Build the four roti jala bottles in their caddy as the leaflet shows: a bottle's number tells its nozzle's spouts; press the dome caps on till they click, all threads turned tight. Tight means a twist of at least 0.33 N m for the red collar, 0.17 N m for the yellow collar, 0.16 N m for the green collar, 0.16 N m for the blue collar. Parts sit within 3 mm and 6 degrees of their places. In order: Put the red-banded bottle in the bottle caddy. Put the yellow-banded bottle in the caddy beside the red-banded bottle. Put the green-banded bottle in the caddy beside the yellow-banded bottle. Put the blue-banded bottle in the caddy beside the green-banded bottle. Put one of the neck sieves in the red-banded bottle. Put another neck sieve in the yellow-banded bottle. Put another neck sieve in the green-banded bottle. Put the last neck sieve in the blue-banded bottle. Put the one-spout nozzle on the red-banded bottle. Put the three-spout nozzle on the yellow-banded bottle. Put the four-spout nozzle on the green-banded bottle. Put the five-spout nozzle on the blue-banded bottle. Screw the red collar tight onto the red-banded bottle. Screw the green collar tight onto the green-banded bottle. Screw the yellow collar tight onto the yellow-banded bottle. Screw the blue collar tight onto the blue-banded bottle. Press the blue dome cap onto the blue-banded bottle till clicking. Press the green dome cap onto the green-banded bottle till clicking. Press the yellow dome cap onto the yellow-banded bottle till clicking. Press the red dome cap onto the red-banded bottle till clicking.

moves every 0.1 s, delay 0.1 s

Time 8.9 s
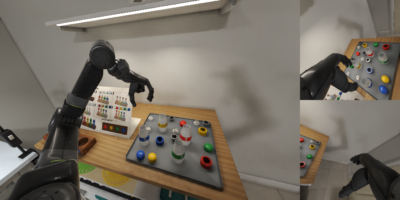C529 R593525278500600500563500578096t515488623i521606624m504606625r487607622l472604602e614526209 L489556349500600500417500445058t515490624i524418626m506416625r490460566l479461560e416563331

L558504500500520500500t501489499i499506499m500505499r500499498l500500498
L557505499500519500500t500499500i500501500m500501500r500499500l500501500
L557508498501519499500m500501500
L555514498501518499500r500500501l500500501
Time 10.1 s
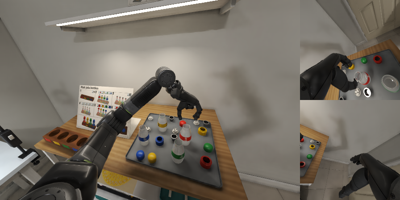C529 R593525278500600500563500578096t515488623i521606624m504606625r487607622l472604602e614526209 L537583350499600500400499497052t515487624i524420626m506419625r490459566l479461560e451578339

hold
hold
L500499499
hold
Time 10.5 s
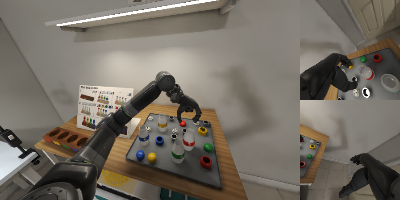C529 R593525278500600500563500578096t515488623i521606624m504606625r487607622l472604602e614526209 L537585350500600500400500497052t515487624i524420626m506419625r490459566l479461560e450579339

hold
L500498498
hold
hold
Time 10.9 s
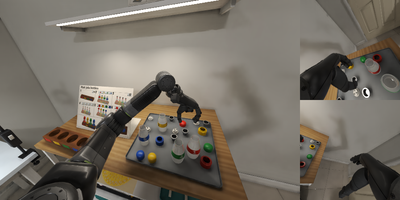C529 R593525278500600500563500578096t515488623i521606624m504606625r487607622l472604602e614526209 L537586350500600500400500497052t515487624i524420626m506419625r490459566l479461560e450579339

hold
L500489496
L501481492500502500500
L504477478501505499500
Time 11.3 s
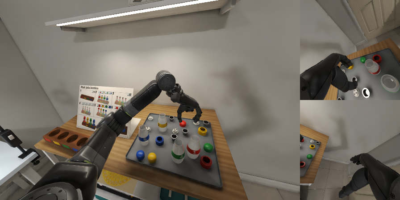C529 R593525278500600500563500578096t515488623i521606624m504606625r487607622l472604602e614526209 L537583349500600500400500497052t515487624i524420626m506419625r490459566l479461560e450579339

L507483464501508499500
L508496456500509500500
L508509460500508500500
L505518473500505500500
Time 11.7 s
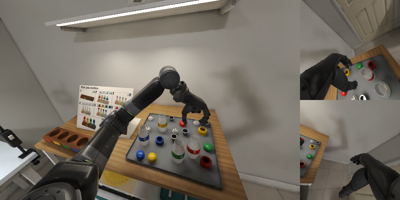C529 R593525278500600500563500578096t515488623i521606624m504606625r487607622l472604602e614526210 L540579336500600500400500507052t515487624i524420626m506419625r490459566l479461560e454577339

L502519487
L500513497499501500500
hold
hold
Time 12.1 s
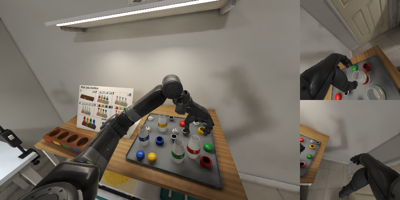C529 R593525278500600500563500578096t515488623i521606624m504606625r487607622l472604602e614526210 L541586332500600500401500510052t515487624i524420626m506419625r490459566l479461560e454581338

hold
L499509499
L499520499
L498529499
L499527500
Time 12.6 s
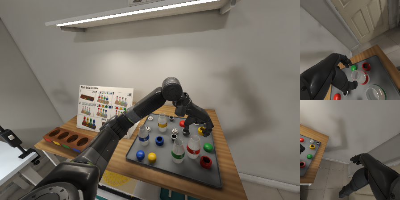C529 R593525278500600500563500578096t515488623i521606624m504606625r487607622l472604602e614526210 L541589332500600500401500510052t515487624i524420626m506419625r490459566l479461560e453583338

L499517499
L500507499
hold
Lt500497500i500503500m500503500
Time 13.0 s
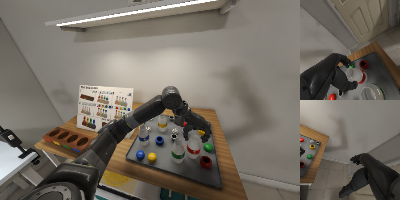C529 R593525278500600500563500578096t515488623i521606624m504606625r487607622l472604602e614526209 L541597332500600500401500510052t515487624i524420626m506419625r490459566l479461560e450587336

Lt500491500i500509500m500508500
Lt500488500i500512500m500512500
Lt500489500i500511500m500512500
Lt500497499i500503499m500502499r500500499
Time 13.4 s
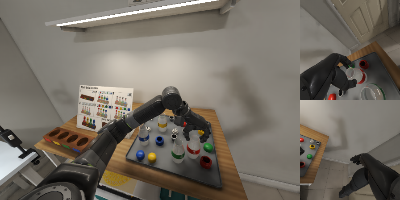C529 R593525278500600500563500578096t515488623i521606624m504606625r487607622l472604602e614526210 L541597332500600500401500510036t515479624i524428626m506427625r490459566l479461560e450587336

Lt501491498i499503499m500502499r500500497l500500498
Lt501484496i499506498m500505498l501500497
Lt501484496i499507498m500507498r500500497
Lt501485496i499509498m500509497r500500497l501499497
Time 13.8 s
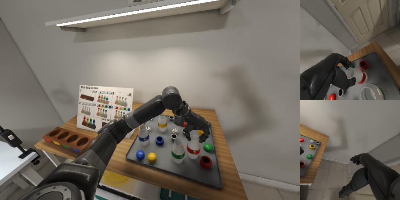C529 R593525278500600500563500578096t515488623i521606624m504606625r487607622l472604602e614526210 L541597332500600500401500510030t515475624i524431625m506429625r490460564l479461558e450587336

hold
Lt501490498i499506499m500507498r500500497l500500498
Ll500500498
Lr500500497l500500498
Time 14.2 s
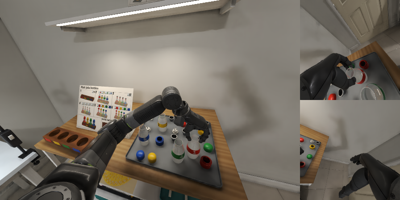C529 R593525278500600500563500578096t515488623i521606624m504606625r487607622l472604602e614526210 L541597332500600500401500510029t515475624i524432625m506430625r491460560l479460555e450587336

Lm500506499l500499498
L500492499
L499481499t500489498r499499498l500499498
L498466500
L496452502501499500500e510473508
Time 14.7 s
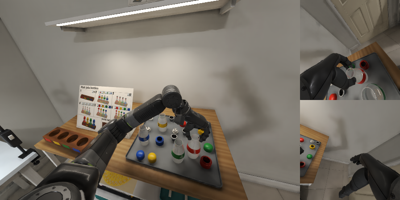C529 R593525278500600500563500578096t515488623i521606624m504606625r487607622l472604602e614526210 L541594332500600500401500510029t515475624i524432625m506430625r490459557l479459552e451586337

L491443504501498500500m500506498r500498499l500499500
L484441508500496500500
L474446513500493500500
L465454519500491500500
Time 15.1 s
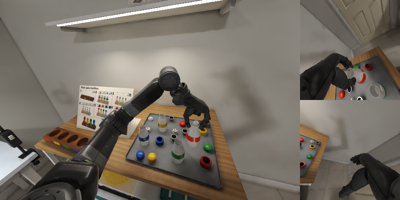C529 R593525278500600500563500578096t515488623i521606624m504606625r487607622l472604602e614526210 L538575333500600501400500508029t515476624i524432625m506430625r490457556l478458551e454576340

L456467523500489501500
L450479527500487501500
L446489529500486500500
L445495528500486500500
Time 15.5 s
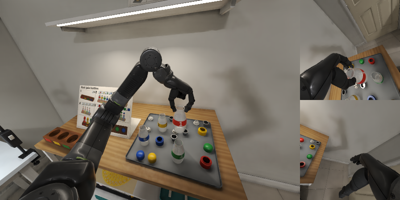C529 R593525278500600500563500578096t515488623i521606624m504606625r487607622l472604602e614526210 L522562342500600500400500494029t515476624i524432625m506430625r490457556l478458551e445568340

L443498527500486500500
L443499524500486501500
L442499523500486501500
L442499521500486501500
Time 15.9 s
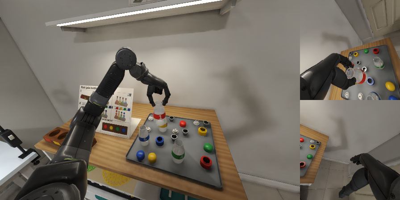C529 R593525278500600500563500578096t515488623i521606624m504606625r487607622l472604602e614526209 L501561352500600500403501475029t515476624i524432625m506430625r490457556l478458551e426568335

L442499519500485500500
L441498518500485500500
L440498515500485500500
L440498514500486501500e446462449
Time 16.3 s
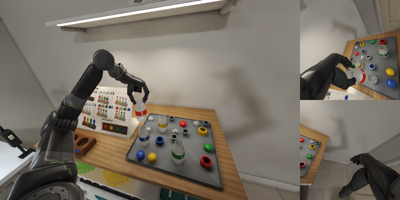C529 R593525278500600500563500578096t515488623i521606624m504606625r487607622l472604602e614526209 L479561360500600500410500457029t515476624i524432625m506430625r490457556l478458551e406564325

L439498512501485501500e451455443
L439498511501485501500e461460444
L439499509501485500500t501487497m500507498
L439499509500486500500
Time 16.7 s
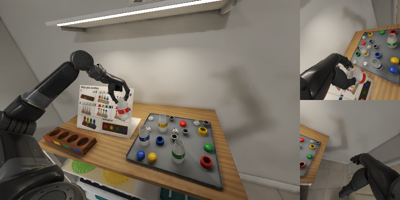C529 R593525278500600500563500578096t515488623i521606624m504606625r487607622l472604602e615526210 L456560366499600501420500440029t515476624i524432625m506430625r490457556l478458551e388549305

L438499508500485500500
L439499506500486500500
L438499505500485500500
L438499503500485501500
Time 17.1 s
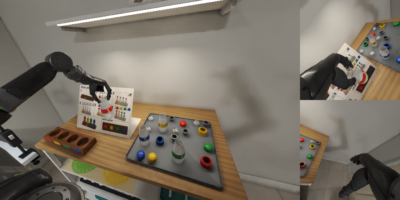C529 R593525278500600500563500578096t515488623i521606624m504606625r487607622l472604602e615526210 L432561369500600501433500426029t515475624i524432625m506430625r490457556l478458551e381542290

L438498502500485501500t501486496i499506498m500507497
L439498502500486501500t501485496i499507498
L439498502500486500500m500508497
L439499502500486501500t501484496
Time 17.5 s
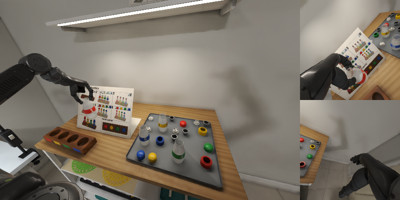C529 R593525278500600500563500578096t515488623i521606624m504606625r487607622l472604602e615526210 L408561370500600500448500415029t515475624i524432625m506430625r490457556l478458551e379540281

L438499502500485501500
L439499502500485501500
L438499502500485501500
L439499502500486501500
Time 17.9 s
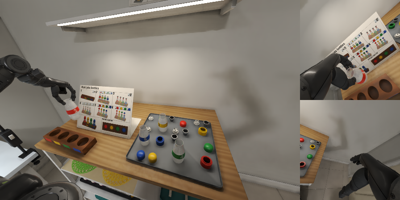C529 R593525278500600500563500578096t515488623i521606624m504606625r487607622l472604602e615526210 L384561371500600500466500406029t515475624i524432625m506430625r490457556l478458551e378540277

L439500502500486501500
L439502502500485500500
L443510502500486501500
L447521502500487501500
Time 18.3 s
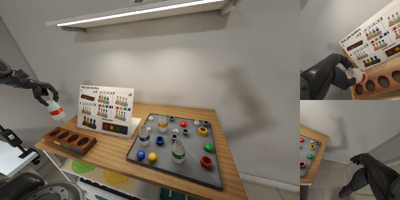C529 R593525278500600500563500578096t515488623i521606624m504606625r487607622l472604602e615526210 L361561371500600500484500401029t515475624i524432625m506430625r490457556l478458551e379540281

L457534502500490501500
L470545502501493501500
L484545501501496501500
L495537501500498501500
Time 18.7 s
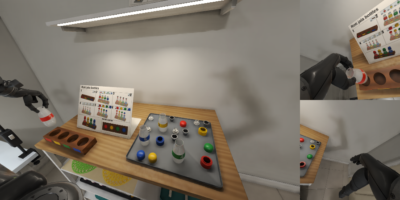C529 R593525278500600500563500578096t515488623i521606624m504606625r487607622l472604602e615526209 L343573372500600500498500400029t515475624i524432625m506430625r490457556l478458551e379545285

L500523500e498507497
L502510500
hold
hold
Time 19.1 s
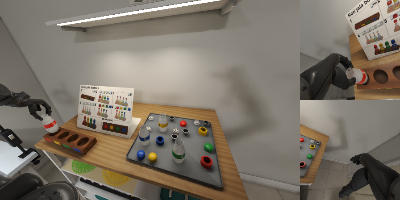C529 R593525278500600500563500578096t515488623i521606624m504606625r487607622l472604602e615526209 L341584372500600500500500400029t515475624i524432625m506430625r490457556l478458551e378549283

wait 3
L502498500
hold
L502498500
L502498500
hold
hold
L499505500
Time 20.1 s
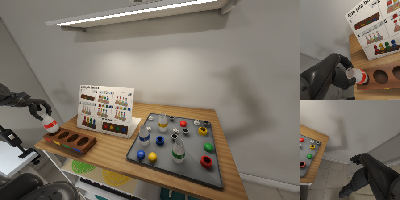C529 R593525278500600500563500578096t515488623i521606624m504606625r487607622l472604602e615526210 L341584372499600500500500400029t515475624i524432625m506430625r490457556l478458551e378548283

L498511500
L498516500500500499500
L500515499
L501515499
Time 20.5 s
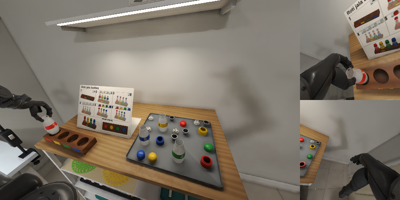C529 R593525278500600500563500578096t515488623i521606624m504606625r487607622l472604602e615526210 L340587372500600500500500400029t515475624i524432625m506430625r490457556l478458551e378550283

L502515499
L502514500
L501512500
L501507500
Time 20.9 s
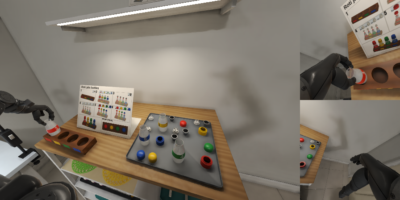C529 R593525278500600500563500578096t515488623i521606624m504606625r487607622l472604602e615526210 L340594372500600500500500400029t515475624i524432625m506430625r490457556l478458551e377553282

L501504499
hold
L500503500
hold
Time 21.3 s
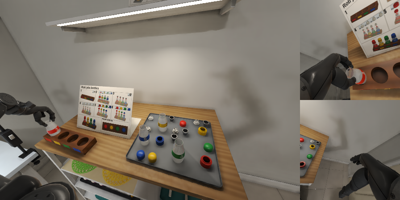C529 R593525278500600500563500578096t515488623i521606624m504606625r487607622l472604602e614526210 L340595372500600501500501400028t515475624i524432625m506430625r490457556l478458551e377554283

L500502500t501492499i500503500m500504499
L500499500t500499500i500500501m500500501
L500498500t500501500i500499500m500499500
Lt500501500i500499500m500498500
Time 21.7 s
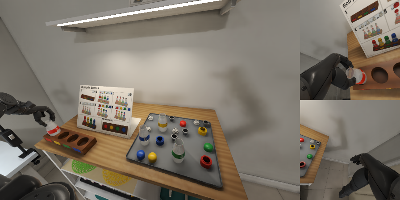C529 R593525278500600500563500578096t515488623i521606624m504606625r487607622l472604602e615526210 L340595372501600500500500400031t515476624i524431626m506430625r490457556l478458551e377554283

L501493499t500502499i500498499m500498499
L502482498t500502500i500497500m500497500
L505467497500501500500t500507500i500492500m500493500r500501504l501502502
L511455496500503500500l500501503
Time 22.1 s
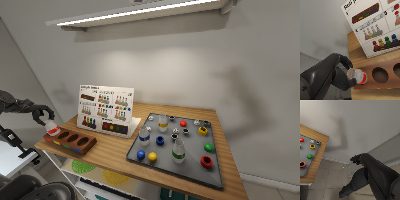C529 R593525278500600500563500578096t515488623i521606624m504606625r487607622l472604602e615526209 L340591372500600500500500400036t515479624i524428625m506426625r490457556l478458551e378553282

L524456492500506500500m500497500r500503504l500502505
L540467486500510500500t500504500i499496500m500497500r500501505
L552481482500514500500r500501505e494493466
L557491480500516500500i500498500r500499503l501500502
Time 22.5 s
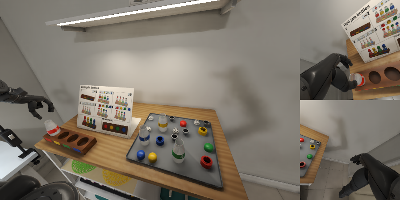C529 R593525278500600500563500578096t515488623i521606624m504606625r487607622l472604602e615526209 L350577368500600500490500400050t515485624i524421625m506421625r490460563l478461556e377547278

L560496482500516500500r500500502
L561498484500516499500r500500502l500500502
L562498486500517499500
L562499488499517499500l500500501
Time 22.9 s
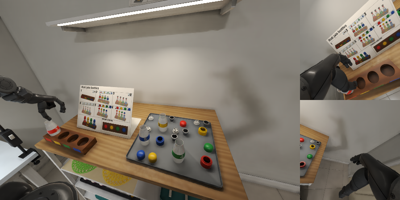C529 R593525278500600500563500578096t515488623i521606624m504606625r487607622l472604602e615526210 L372575362499600501470500405052t515487624i524420625m506419625r490460566l478461559e375547267

L563499490499517499500
L562498492500517499500
L563498494500517499500
L563498496500517499500
